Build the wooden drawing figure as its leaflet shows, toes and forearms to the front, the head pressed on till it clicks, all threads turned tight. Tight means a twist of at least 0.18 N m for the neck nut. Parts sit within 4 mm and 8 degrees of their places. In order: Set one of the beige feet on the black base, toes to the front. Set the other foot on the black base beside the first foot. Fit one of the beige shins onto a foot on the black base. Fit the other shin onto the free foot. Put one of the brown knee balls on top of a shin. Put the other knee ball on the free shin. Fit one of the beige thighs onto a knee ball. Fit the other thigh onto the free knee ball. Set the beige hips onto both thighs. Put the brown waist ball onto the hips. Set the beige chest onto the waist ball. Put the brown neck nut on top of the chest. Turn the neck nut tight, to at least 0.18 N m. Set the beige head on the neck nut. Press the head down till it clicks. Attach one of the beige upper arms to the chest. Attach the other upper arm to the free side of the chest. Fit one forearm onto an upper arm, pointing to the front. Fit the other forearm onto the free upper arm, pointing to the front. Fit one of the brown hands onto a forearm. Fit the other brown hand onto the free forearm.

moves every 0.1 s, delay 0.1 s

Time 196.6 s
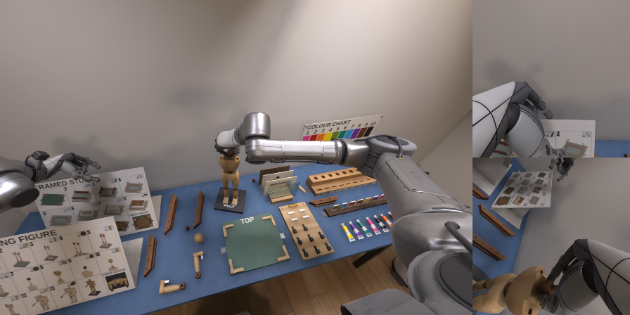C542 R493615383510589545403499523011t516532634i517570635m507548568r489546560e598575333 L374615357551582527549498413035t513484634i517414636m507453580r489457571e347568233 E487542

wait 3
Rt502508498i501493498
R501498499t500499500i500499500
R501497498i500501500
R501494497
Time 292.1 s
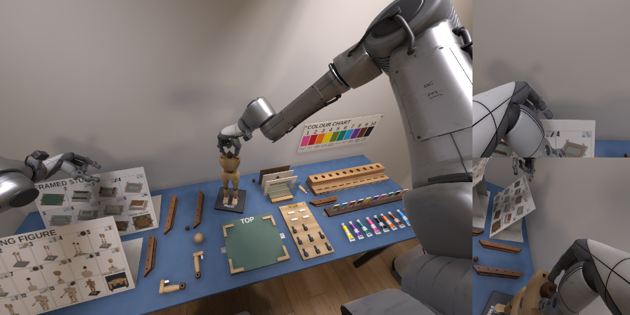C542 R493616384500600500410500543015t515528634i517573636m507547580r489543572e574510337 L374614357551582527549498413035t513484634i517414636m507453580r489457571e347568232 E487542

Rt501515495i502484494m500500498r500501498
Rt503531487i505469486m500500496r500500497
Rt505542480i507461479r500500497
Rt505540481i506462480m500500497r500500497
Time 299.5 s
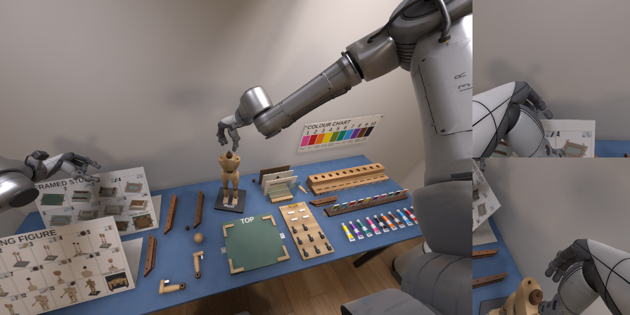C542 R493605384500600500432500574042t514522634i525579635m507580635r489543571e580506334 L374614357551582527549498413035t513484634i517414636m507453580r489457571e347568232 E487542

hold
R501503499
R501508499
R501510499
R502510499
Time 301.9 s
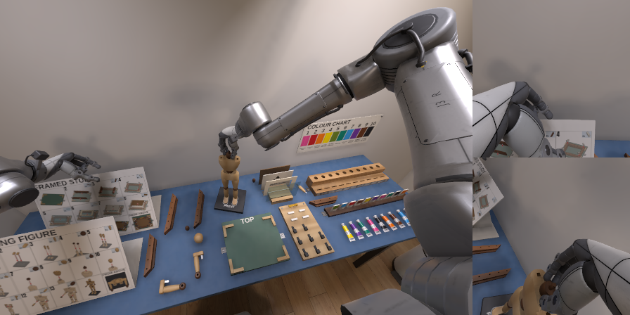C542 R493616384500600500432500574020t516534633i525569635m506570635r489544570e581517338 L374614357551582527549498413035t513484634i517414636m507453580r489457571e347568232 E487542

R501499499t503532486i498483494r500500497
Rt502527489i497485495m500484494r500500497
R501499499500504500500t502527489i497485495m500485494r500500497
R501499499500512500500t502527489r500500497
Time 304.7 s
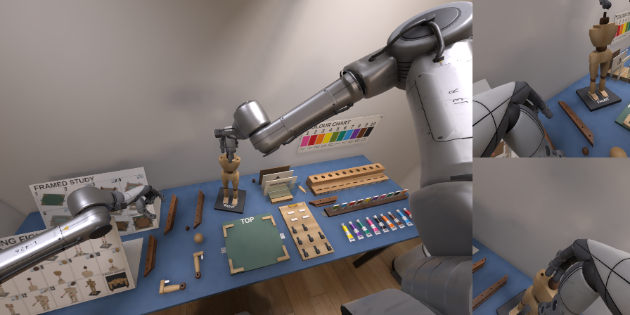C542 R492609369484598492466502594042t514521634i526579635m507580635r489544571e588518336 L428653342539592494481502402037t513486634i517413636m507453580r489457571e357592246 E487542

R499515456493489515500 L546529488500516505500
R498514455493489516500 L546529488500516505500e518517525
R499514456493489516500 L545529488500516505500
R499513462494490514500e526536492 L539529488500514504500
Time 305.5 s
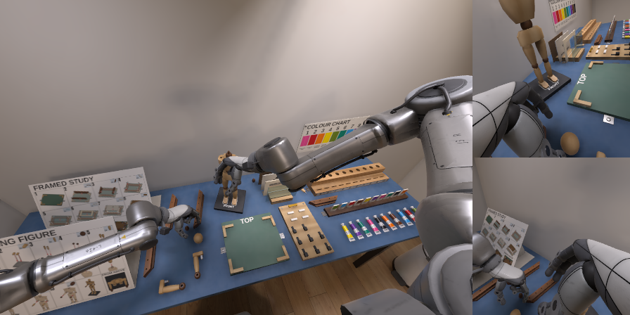C542 R489617342458587473445500584042t514521634i526579635m507580635r489544571e607541331 L455677334526595483450498414037t513486634i517413636m507453580r489457571e370607259 E487542

L501509497
hold
hold
hold
hold
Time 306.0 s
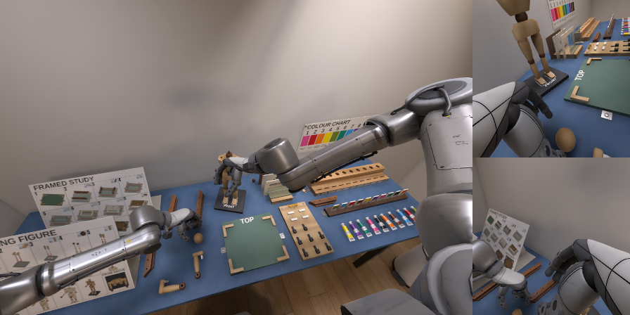C542 R489617342458587473445500584042t514521634i526579635m507580635r489544571e607541331 L456680334526595483450498414037t513486634i517413636m507453580r489457571e371608258 E487542

hold
R499499499 L499500500
hold
L499499499
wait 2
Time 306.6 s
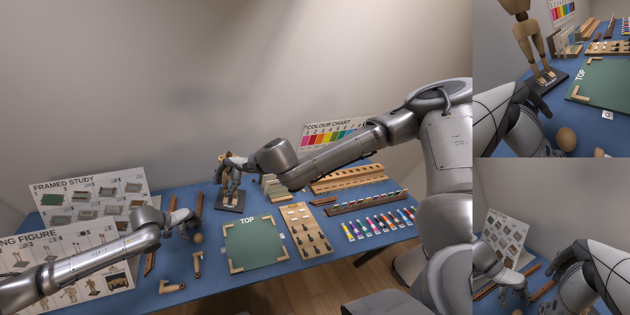C542 R489617342458587473445500584042t514521634i526579635m507580635r489544571e607541331 L455680334526595483450498414037t513486634i517413636m507453580r489457571e371608258 E487542

L503508497t500499500i499502500
L506516496t501496500i500504500
L507520495
L506518495
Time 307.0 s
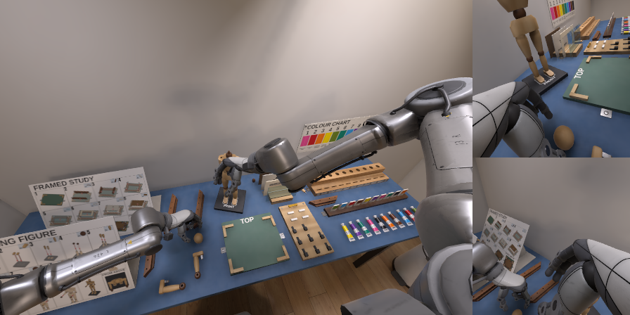C542 R489617342458587473445500584042t514521634i526579635m507580635r489544571e607541331 L457684333526595483450498414034t513484634i516415636m507453580r489457571e374611257 E487542

L504517495t500499500i500504500
L504514496t500494499i500510498m500500498r500500498
L503509497t500499500i500500499m499500500r500500501
Li500496500m500500501r500500501
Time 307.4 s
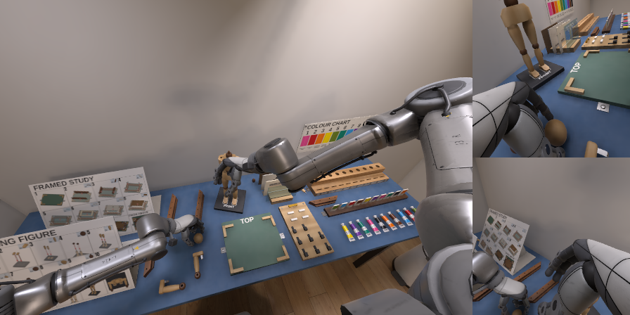C542 R489617342458587473445500584042t514521634i526579635m507580635r489544571e607541331 L458691332526595483450498414026t514480634i516423635m507453579r489457570e376615256 E487542

hold
hold
Lt500498500i500501500
Lt501495500i500505500
hold
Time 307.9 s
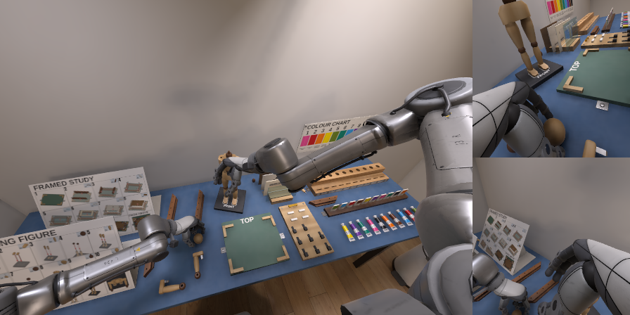C542 R489617342458587473445500584042t514521634i526579635m507580635r489544571e607541331 L458691332526595483450498414029t514480634i516417635m507453581r489457572e377615256 E487542

Lt501496500i500505500
Lt501497500i500504500
Lt501497500i500504500
Lt500501500i500501500
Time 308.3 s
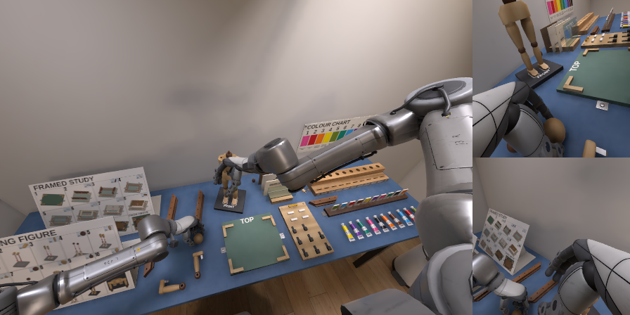C542 R489617342458587473445500584042t514521634i526579635m507580635r489544571e607541331 L458691332526595483450498414022t514476634i516423635m507453581r489457572e377615256 E487542

Lt500494499i500506499m500500498r500500499
Lt501487497i501512497m500500496r500500497
Lt501483496i502516496
L500497499t501484496m500500496r500500497
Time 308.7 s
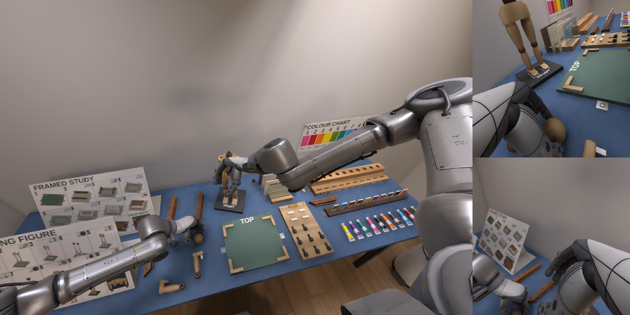C542 R489617342458587473445500584042t514521634i526579635m507580635r489544571e607541331 L458691332526595483450498414020t514475634i516425635m507453578r489457570e377615256 E487542

L500487499t501483496i502516496m500500497r500500497
L501476500t501483496m500500497r500500497
L502467503t501484496m500500497r500500497
L505463507t501484496m500500497r500499497
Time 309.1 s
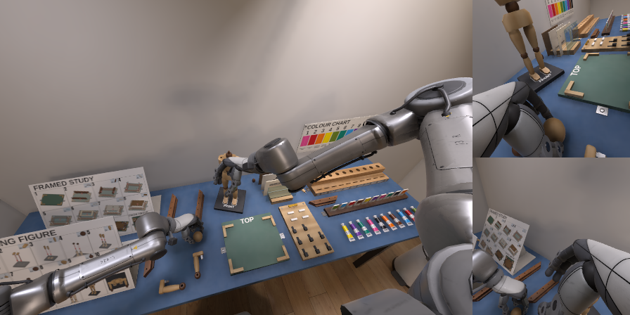C542 R489617342458587473445500584042t514521634i526579635m507580635r489544571e607541331 L459685332526595483450498413019t515474634i517425635m507453574r489457566e375614256 E487542

L510459515500499500500t501484496m500500497r500499497
L515457522500498501500t501484496m500500497r500499497
L519454527500498500500t501484496m500499497e507484533
L519453528500498500500t501484496r500499498e508481535
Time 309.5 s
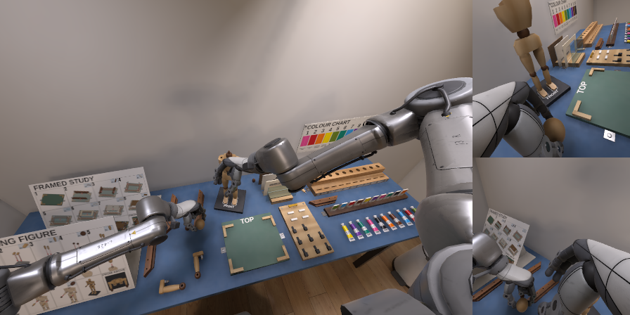C542 R489617342458587473445500584042t514521634i526579635m507580635r489544571e607541331 L463669339526595484452498412019t515474634i516425635m507453570r489456562e374609262 E487542

L519453528500498500500t501484496e510481535
L519453527500497500500t501484496m500499499r500498499e512481534
L519453527t501484496
L519453527500498500500t501484496
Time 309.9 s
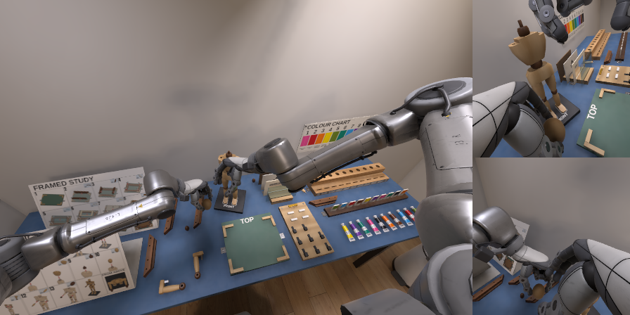C542 R489617342458587473445500584042t514521634i526579635m507580635r489544571e607541331 L472647352527595485455498411020t515474634i516425635m507451568r489454560e379599279 E487542

L518453528500497500500t501484496i502517496
L518453528t500484496
L518453528500498500500t500484496
L518453528501497500500t500484496
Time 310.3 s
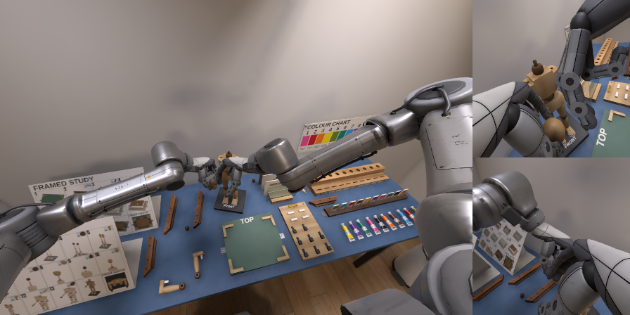C542 R489617342458587473445500584042t514521634i526579635m507580635r489544571e606541331 L479629364527595485458498409020t515474634i516425635m507451568r489453560e386589292 E487542

L519452527501497500500t500484496
L518453527t500484496
L518453527500498500500t500484496
L517455527500497500500t500484496
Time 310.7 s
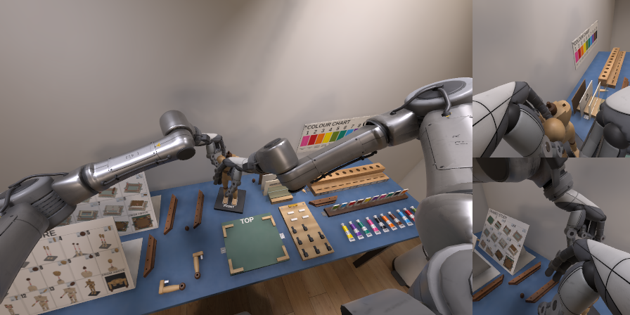C542 R489617342458587473445500584042t514521634i526579635m507580635r489544571e606541331 L486612374528595486460498408020t515474634i516425635m507451568r489453560e392581301 E487542

L516462523t500484496e523473520
L513474518501498500500t500484496e520481515
L507494511t500484496e513494508
L502510503t500484496
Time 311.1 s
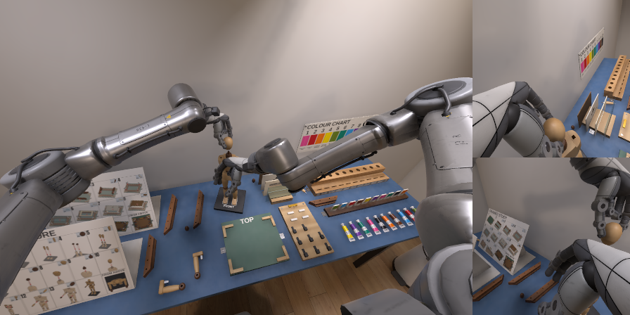C542 R489617342458587473445500584042t514521634i526579635m507580635r489544571e606541331 L493599384528595487463498407020t515474634i516425635m507451568r489453560e402570309 E487542

L499513499t500484496
Lt500484496
Lt500484496
Lt500484496
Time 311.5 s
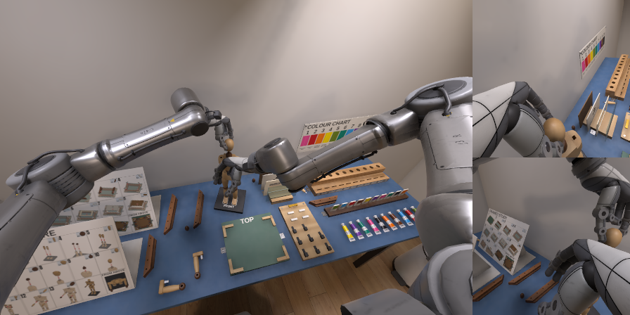C542 R489616342458587473445500584042t514521634i526579635m507580635r489544571e607541331 L493603384528595487463498407020t515474634i516425635m507451568r489453560e403572309 E487542

Lt500484496
Lt500484496
L498499498t500484496
Lt500484496
Lt500484496
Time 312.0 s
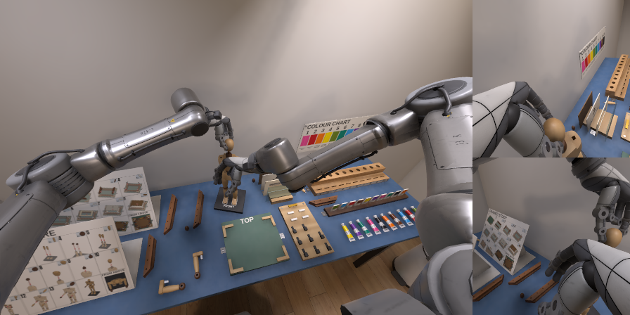C542 R489616342458587473445500584042t514521634i526579635m507580635r489544571e606541331 L493603384528595487463498407020t515474634i516425635m507451568r489453560e402572309 E487542

R499499498 Lt500484496
Lt500484497
Lt500484497
L499499498500500499500t500483496
L498500497499500497500t500483496i502516496
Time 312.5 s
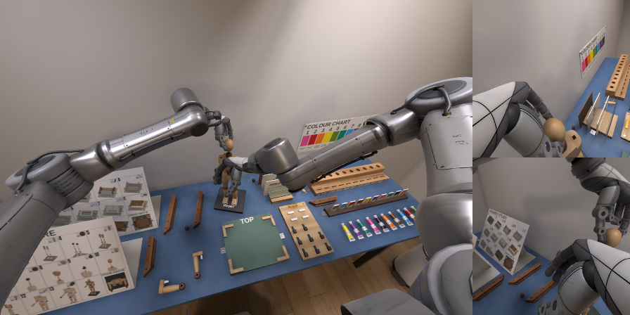C542 R489616342458587473445500584042t514521634i526579635m507580635r489544571e606541331 L493603384528595487463498407020t514475634i516425635m507451568r489453560e402572309 E487542

L497501497t500483496
L497503498t500483496
L499504498t500483496
L500505498t500483496
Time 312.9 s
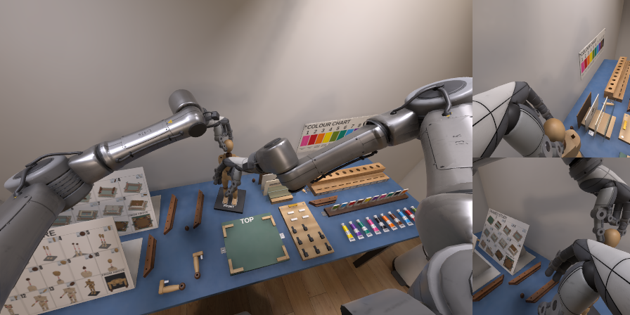C542 R489616342458587473445500584042t514521634i526579635m507580635r489544571e606541331 L492604384530594486463498407020t514475634i516425635m507451568r489453560e402573308 E487542

L499503498t500483496
Lt500483496
Lt499483496
Lt499483496
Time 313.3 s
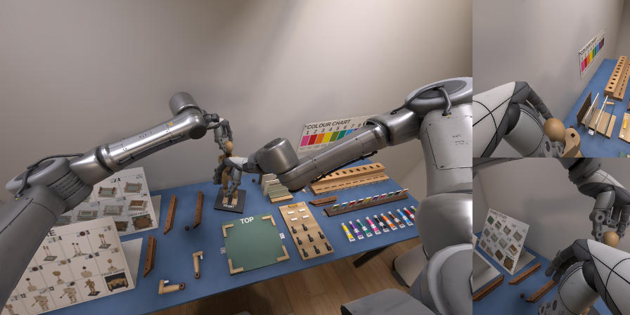C542 R489616342458587473445500584042t514521634i526579635m507580635r489544571e606541331 L492605384530594486463498407020t514475634i516425635m507451568r489453560e401574308 E487542

Lt499483496
L500502499t499483496
L500504498t499483496
L500506498t499483496
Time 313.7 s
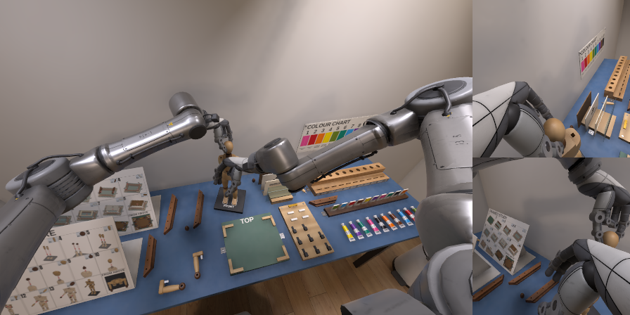C542 R489616342458587473445500584042t514521634i526579635m507580635r489544571e606541331 L492605384530594486463498407020t514475634i516425635m507451568r489453560e402574308 E487542

L499507498t499483496
L499506498t499483496
Lt499483496
L500504499t499483496
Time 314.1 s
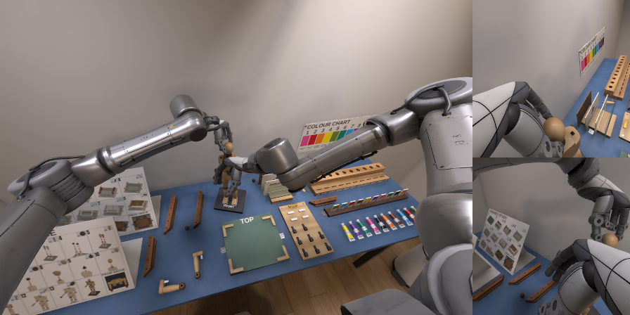C542 R489616342458587473445500584042t514521634i526579635m507580635r489544571e606541331 L492607384530594487463499407020t515474634i516425635m507451568r489453560e402575308 E487542

Lt499483496
Lt499484496
Lt499485496i502515496
Lt499493499i501507499
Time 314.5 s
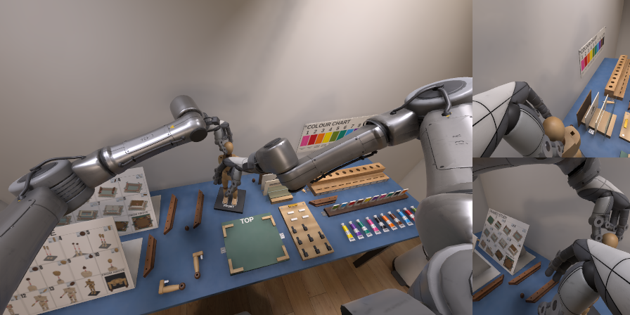C542 R489616342458587473445500584042t514521634i526579635m507580635r489544571e606541331 L492607384530594486463498407020t515474634i517425635m507451568r489453560e402575308 E487542

L499500498t500501500i500500501
L499499498i500499500
L498497499t500501500
L496490500t500501500i500500499
L493481501t500501500i500499500
L492475501t499505500i500495500m500500501r500501501
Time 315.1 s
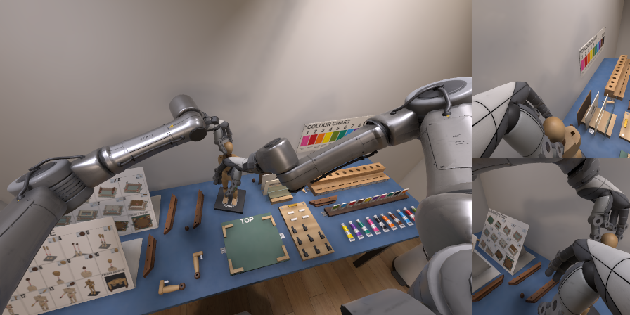C542 R489616342458587473445500584042t514521634i526579635m507580635r489544571e606541331 L491605384530594486463498407023t514476634i516423635m507451568r489453560e401573308 E487542

L491473501m500501506r500502505
L493480501i500496500r500501506
L497490500t500501500m500500506r500501506
Lm500500506r500501505
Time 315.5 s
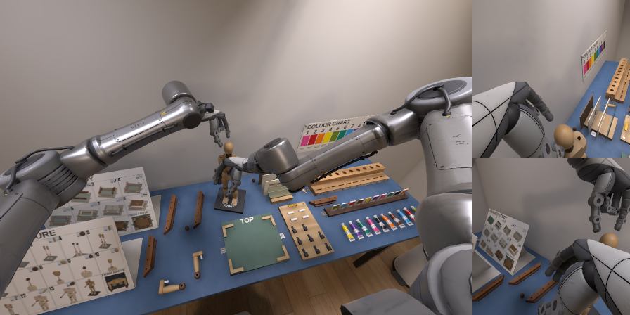C542 R489616342458587473445500584042t514521634i526579635m507580635r489544571e606541331 L489597385530594486463498407029t513480634i516419635m507452572r489455565e400569308 E487542

Lm500501506r500502504
L499499498t500499500r500501503
L500499498501500502500t501496500i500503500
L501498497503500505500t501495500i500504500r500500501
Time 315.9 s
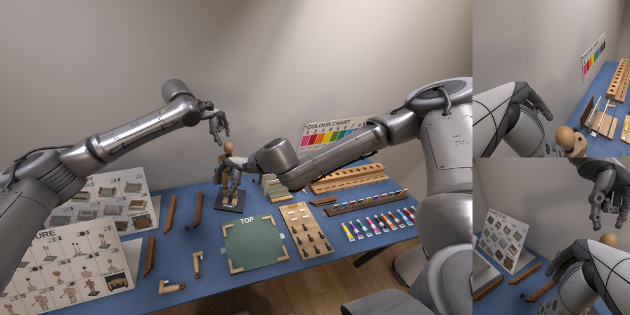C542 R489616342458587473445500584042t514521634i526579635m507580635r489544571e606541331 L489597385530594486463498407028t514480634i516418635m507453580r489457571e400569309 E487542

L503498497504500507500i500504500
L505498497504500508500t501496500i500504500
L505498497504500509500t501497500i500504500
L505498497504500510500t501497500i500504500
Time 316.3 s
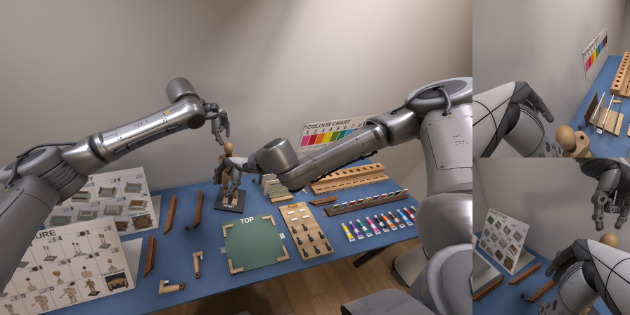C542 R489616342458587473445500584042t514521634i526579635m507580635r489544571e606541331 L490597385522597490464499407021t514475634i516423635m507453580r489457571e402567310 E487542

L504499497504500509500t501497500i500504500
L504498497504500509500t501497500i500504500
L503499496504500509500t501497500i500504500
L504498496504500508500t501497500i500504500
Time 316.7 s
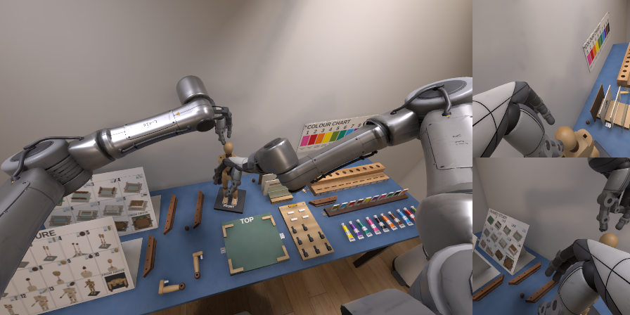C542 R489616342458587473445500584042t514521634i526579635m507580635r489544571e606541331 L491597385509600496464499407015t515472634i517428635m507453580r489457571e405563312 E487542

L503499497503500506500t501497500i500504500
L501500498t501497500i500504500
L499502498500500501500t500497500i500505500e502498501
L499503498t500497500i500505500e502499501
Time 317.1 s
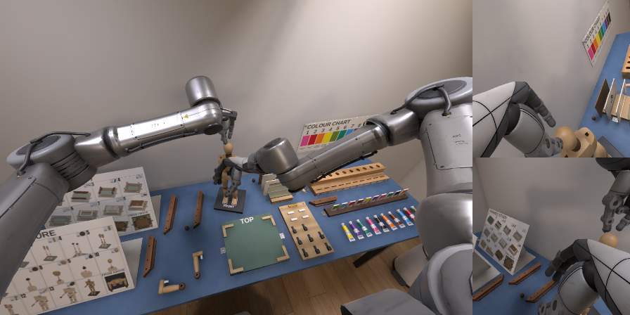C542 R489616342458587473445500584042t514521634i526579635m507580635r489544571e606541331 L492596384500600500464500407009t516468634i517432635m507453580r489457571e407562313 E487542

L499502499t500497500i500505500
L499502499t501496500i501505500
L499503498i501505500
L499503498t501496500i501505500
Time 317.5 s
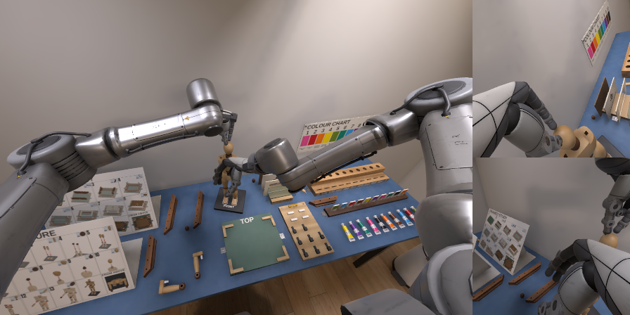C542 R489617342458587473445500584042t514521634i526579635m507580635r489544571e606541331 L492598384500600500464500407002t516464634i517438636m507453580r489457571e408562313 E487542

L499504498i500505500
L499506498t500496501
L499509498t501496500i500500499
R499500499 L499512498t501494500i500499500
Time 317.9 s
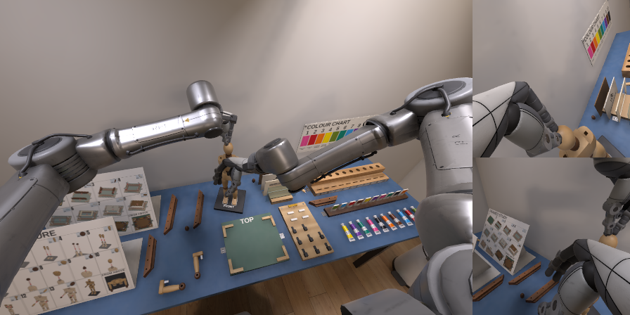C542 R489617342458587473445500584042t514521634i526579635m507580635r489544571e606541331 L492599384500600500464500407000t517461635i518443636m507453580r489457571e407563313 E487542

L499513499t501496499i501502499
L499514499t501491497i502510497m500500499r500500499
L498516499499500501500t501492497m500500498r500500498
Lt501491497
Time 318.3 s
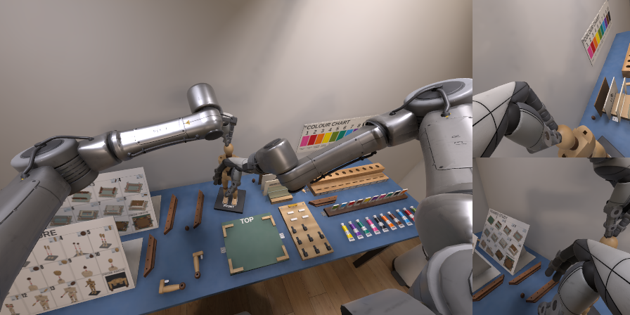C542 R489617342458587473445500584042t514521634i526579635m507580635r489544571e606542332 L492600385501600501464501407000t517460635i518442636m507453579r489457571e408564314 E487542

L498513499t501491497m500500498r500499498
L498508498
L498504498
L499499498
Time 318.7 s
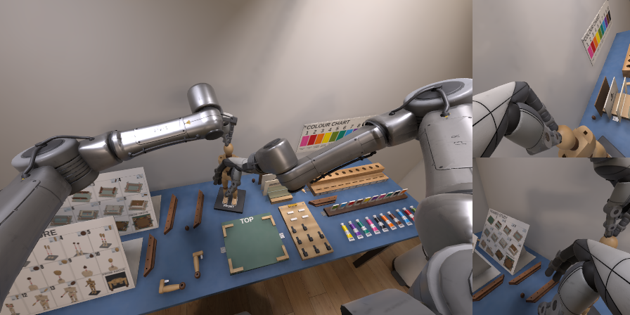C542 R489617342458587473445500584042t514521634i526579635m507580635r489544571e606542332 L492600385500600500464501407000t517460635i518442636m507453577r489456568e408564314 E487542

L499494498
L499488497t501492498r500500499
L499488497i501507498
L499492497t501492498i501508497m500500499
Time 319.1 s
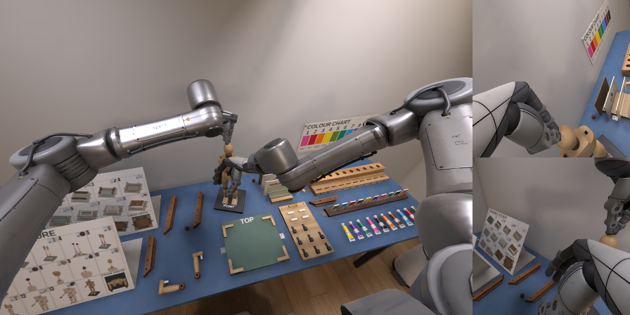C542 R489617342458587473445500584042t514521634i526579635m507580635r489544571e606541331 L492597384500600500464500407000t517457634i519445635m507453577r489456568e408561313 E487542

Lt501491497i501510496
Lt501490497i501511496m500500498r500500499
Lt501489496i502511496
R503499502501502500500 Lt500496499i501504499
